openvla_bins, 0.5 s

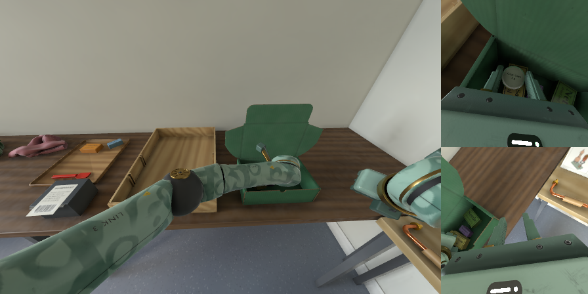R 378 118 367, 44 29 85, 75 41 -53, 35. L 143 94 621, -19 12 97, 97 -15 21, 47. Base. Head 8 37. Camera 505, 0 -80 -60

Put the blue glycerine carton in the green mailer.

128 129 128 128 128 128 121 128 128 128 128 128 128 130 128 128 128 128 128
